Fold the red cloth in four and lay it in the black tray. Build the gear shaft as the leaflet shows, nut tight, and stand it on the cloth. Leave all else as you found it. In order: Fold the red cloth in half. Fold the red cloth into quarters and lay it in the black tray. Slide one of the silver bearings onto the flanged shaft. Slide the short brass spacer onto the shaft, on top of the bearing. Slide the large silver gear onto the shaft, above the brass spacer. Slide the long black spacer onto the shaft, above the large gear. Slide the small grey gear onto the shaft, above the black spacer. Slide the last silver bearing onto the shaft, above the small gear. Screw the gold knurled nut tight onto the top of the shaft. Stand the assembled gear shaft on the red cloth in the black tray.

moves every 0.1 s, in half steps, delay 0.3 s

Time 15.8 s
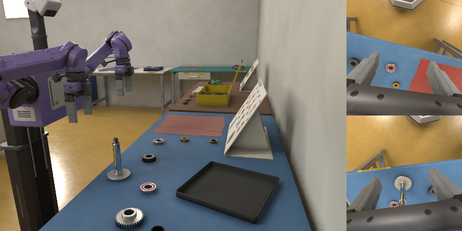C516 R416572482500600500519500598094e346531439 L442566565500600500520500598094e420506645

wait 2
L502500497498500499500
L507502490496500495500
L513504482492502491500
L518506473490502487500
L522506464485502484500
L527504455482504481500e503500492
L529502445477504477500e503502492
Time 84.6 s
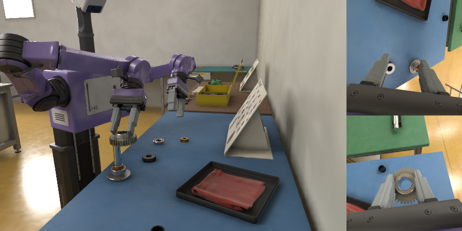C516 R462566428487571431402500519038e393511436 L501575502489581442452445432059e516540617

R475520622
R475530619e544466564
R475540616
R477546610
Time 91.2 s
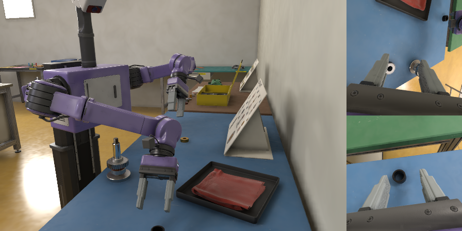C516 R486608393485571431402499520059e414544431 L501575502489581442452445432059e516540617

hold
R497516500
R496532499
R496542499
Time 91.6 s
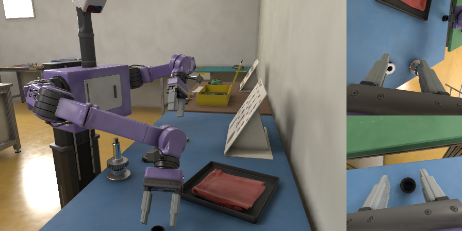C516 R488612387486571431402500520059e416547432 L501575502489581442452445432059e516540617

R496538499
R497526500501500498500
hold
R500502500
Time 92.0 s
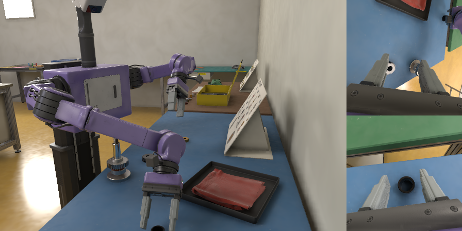C516 R487616386486570430402500519059e416549432 L501575502489581442452445432059e516540617

R499500502500500500460
R500500500500500500460
R500500500500500500460
R500500500500500500490
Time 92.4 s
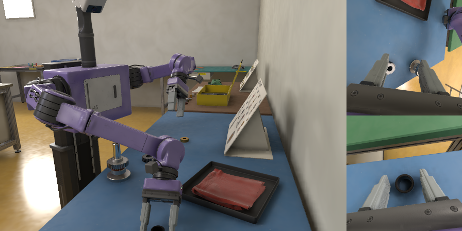C516 R487620386487571431402500519059e417550433 L501575502489581442452445432059e516540617

R502500501500500500490
R500500500500500500490
R500500500
hold
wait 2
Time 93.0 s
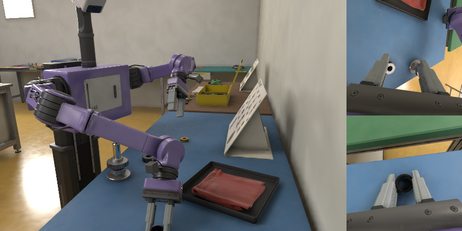C516 R487620387487571431402500519032e417550433 L501575502489581442452444432059e516540617

hold
R497476508e489490494
R492452517e483480490
R484428541
R473418562
R466412577
R466410582e466442495
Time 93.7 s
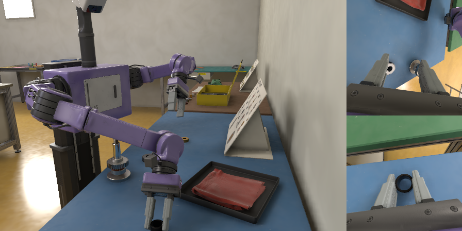C516 R486615388487571431402501519032e415548432 L501575502489581442452445432059e516540617

R466412582e468444499
R466412582
R466412582
R463416585
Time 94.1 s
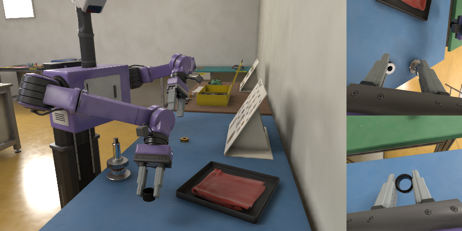C516 R481599402488571430402501519032e408538430 L501575502489581442452444432059e516540617

R461424591e486434522
R458436599e488434526
R456450605e493434532
R455464609e497432540
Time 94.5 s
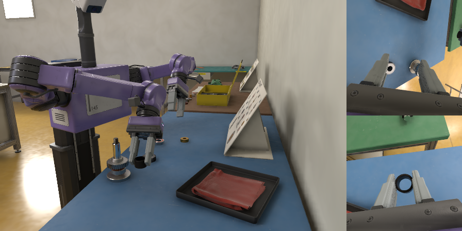C516 R474584417487571430402501519032e404527431 L501575502489581442452444432059e516540617

R453478612e503436545
R452490617e510440550
R452498617e516444552
R450506615e521450556
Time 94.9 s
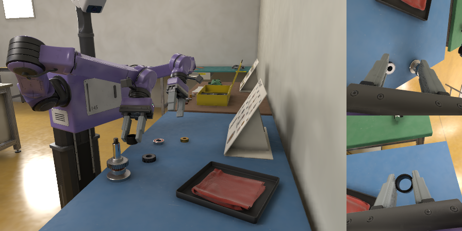C516 R467575436487571430402501519032e402515436 L501575502489581442452445432059e516540617

R451516614e528456559
R453526612e534464561
R459530597e538474556
R466530577e535484547
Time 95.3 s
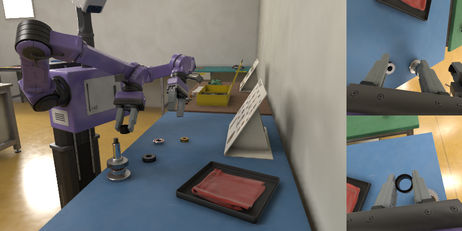C516 R458575456487570430402501519032e404505445 L501575502489581442452445432059e516540617

R479522547e524494528
L500500500
R496504505
hold
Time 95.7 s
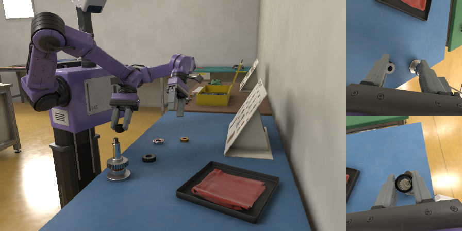C516 R451580473487570430402501519032e410499455 L501575502489581442452444432059e516540617

hold
R495500476
R492502454
R489512444
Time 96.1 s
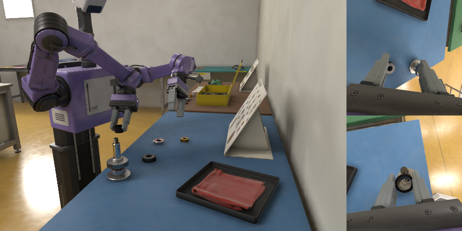C516 R450581474487571431402500519032e411499457 L501575502489581442452445432059e516540617

R491522456
R494530475
R498530493e514522485
R500528503
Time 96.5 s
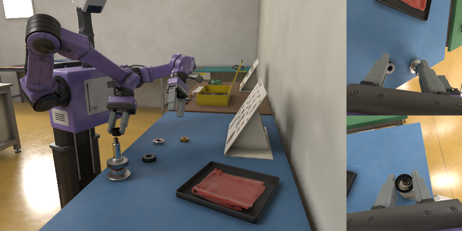C516 R449582467486571431402500520032e408501452 L501575502489581442452444432059e516540617

R500526503
R500534500
R498544499
R500556500
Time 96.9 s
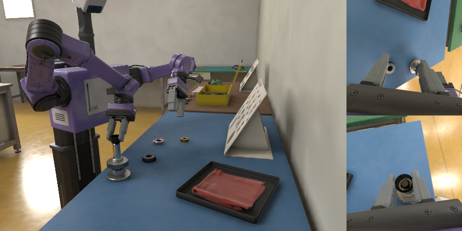C516 R449587465486571431402500519032e409504449 L501575502489581442452444432059e516540617

R500556500
R500546500e526530495
R500532500e518524493
R499516502
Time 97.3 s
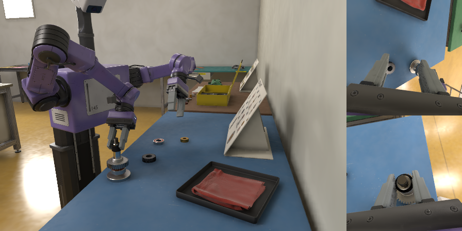C516 R449596465486571431402500520032e414508449 L501575502489581442452445432059e516540617

R499506502
hold
hold
hold
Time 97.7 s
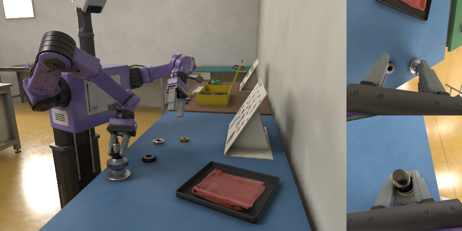C516 R449601465486571431402500519032e417512448 L501575502489581442452445432059e516540617

R500502500500500500526
hold
hold
hold
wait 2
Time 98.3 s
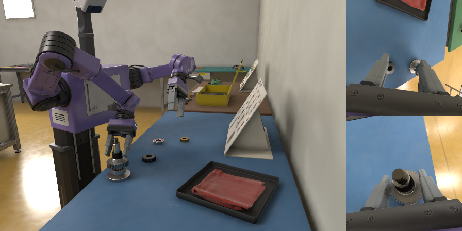C516 R448601465486571430402500519058e418512448 L501575502489581442452445432059e516540617

R504480518 L496508499508488509524
R508460539501502498500 L490516500517474518500
R513434565502506494500 L484524501527460528500
R513422575505514486500e489444552 L480528503531450531500
R511410561512526471500e458444529 L479530501536446535500
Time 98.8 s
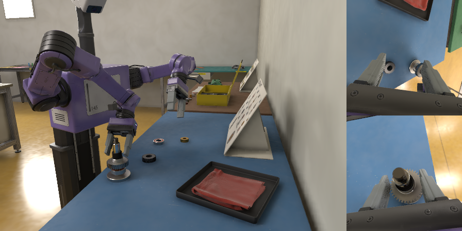C516 R449599467487571431402500519058e418512448 L501576502488582444456445429082e516540617

R506408535517538458500e427450500 L477532500536446535500
R504408508520546450500e405456483 L477532497536446535500
R504414495521550449500e401466478 L474530498536446535500
R506424485521552449500e403480472 L474530501536444532500
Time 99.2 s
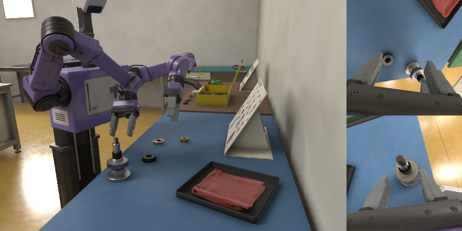C516 R451585479488575435405511530058e415502457 L497581503486589457492456411083e517535610

R511438476522552451500 L476528502537444531500
R513454460524552455500 L476530502538442526500
R515468444525554457500 L477530500540442523500e493480450
R517482428527556458500 L478530499541442519500
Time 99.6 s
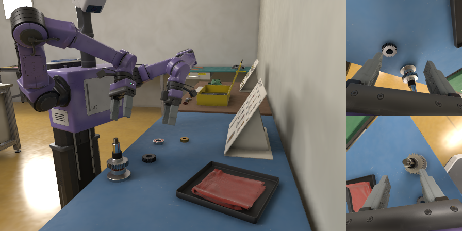C516 R452570478496586449427533560058e398495453 L493586502479594472531479407083e517530602

R520494417527556461500 L478528499544442515500
R521500413531556463500e437558444 L477528500545444514500
R522502411531556466500e443562449 L476528502545444514500
R520502410533558467500e448562456 L478528503546444512500
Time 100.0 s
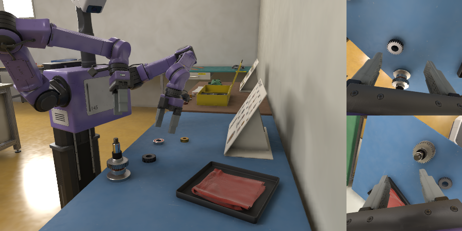C516 R455564467506593464462536585058e383499445 L489592502473595487564508423083e516526593

R523500410533558470500 L477526500546442509500
R522502411536558472500 L477526500547442508500
R521504413538558476500 L476526502546444505500
R520510414540558477500 L479526501549446502500e477498440
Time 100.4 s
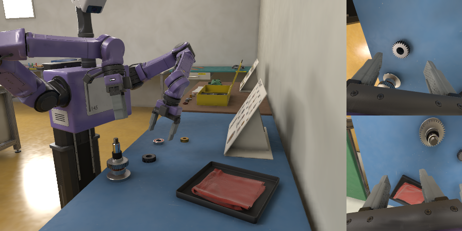C516 R459565451516596479502521598058e372509436 L485597503466594504584532456083e513522582

R522518419540558480500 L479526501550446497500e475500441
R520530424542558481500 L477528500552448494500
R519538429540558483500 L477528500552450491500
R516544436539554485500 L477526500553450490500
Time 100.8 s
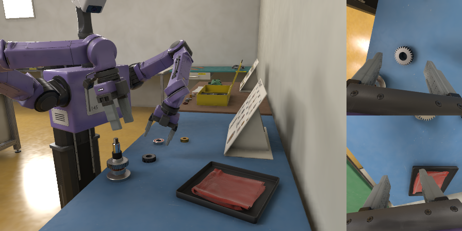C516 R463566435526596495539494592058e366518431 L481602503460590519591541499083e509520571

R514542448534546488500 L479524501553450490500
R509530469523528493500 L479524501553450490500
L477524500553452490500
L480520500547456491500
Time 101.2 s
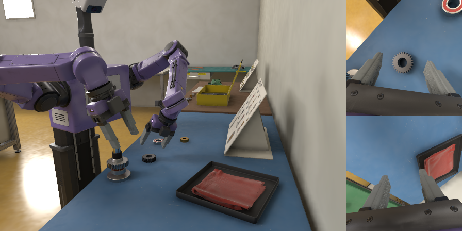C516 R466573422536593509566468568058e363525428 L476607503456583534586529541083e503521559

L482516501539464492500
L489510502524478495500
hold
hold
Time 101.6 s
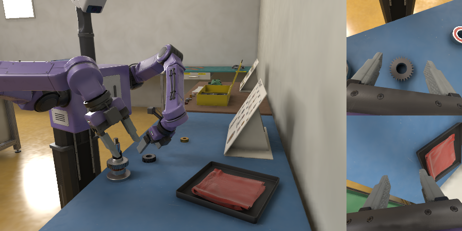C516 R467576420539591513571461559058e363527427 L473611503449573545571506570083e497525549

hold
L500500500
hold
L500508500
L500522500e505516496
Re500506497 L500536497e505526494
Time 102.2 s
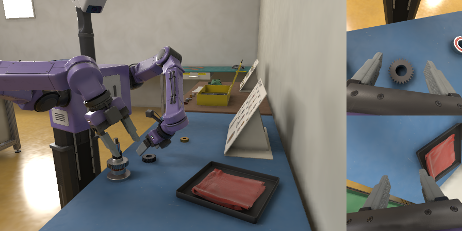C516 R467575420539591512570461560058e363527427 L472612503447570547566500575083e495527547

L500542497498500499500e504528491
L498534499
L500518500
L500506500
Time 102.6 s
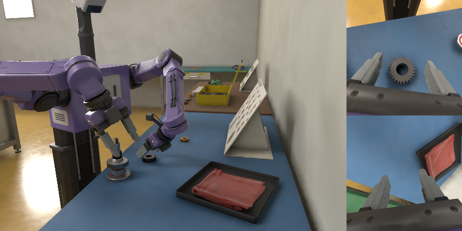C516 R467575420539591512570461560058e363527427 L471616503447570547566500575083e496529546

hold
L500500500500500500460
L500500500500500500460
L500500500500500500460
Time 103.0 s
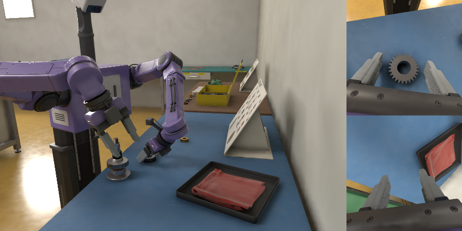C516 R467576420539591512570461560058e363528427 L471619502447571547566500575083e496532545

L500500500500500500490
L500500500500500500490
L500500500500500500490
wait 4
L498476499500498500500
L498450496500494500500
L495418486500488500500
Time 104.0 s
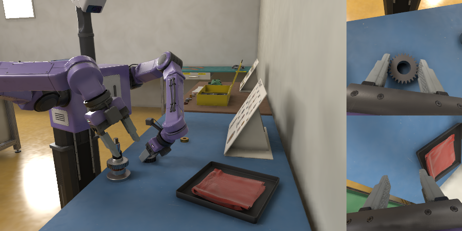C516 R467575420539591512570461560058e363528427 L471620502447571547566500575056e496532545

L492398481500482500500
L491386476500478500500
L489382472500474500500
R500500500 L487386465502474501500e492456527
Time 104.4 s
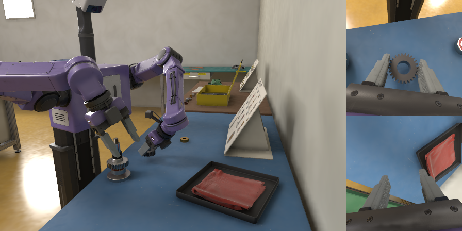C516 R467576420539591513570461560058e363528427 L471610501445571544563500578056e496527547

L484392455502472501500
L477408435500468503500
L468432413499466502500
L463464397500468500500
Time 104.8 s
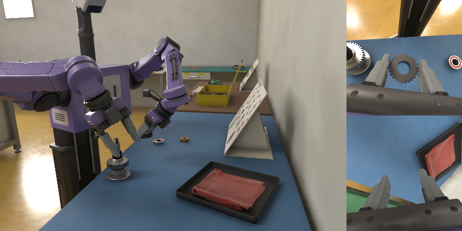C516 R467576420539591512570461560058e363528427 L469589495439571535549500587056e494516552

L461492390500470500500
L465510398500474500500
L471516415499480502500
L483512450497488500500
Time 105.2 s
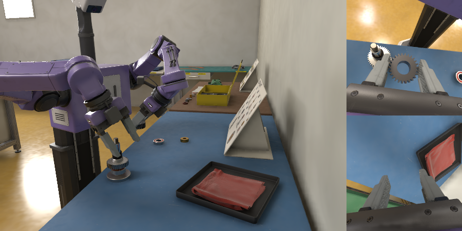C516 R467576420539591512570462560058e363528427 L463578480433571522531499595056e490515549

hold
hold
hold
L500500500
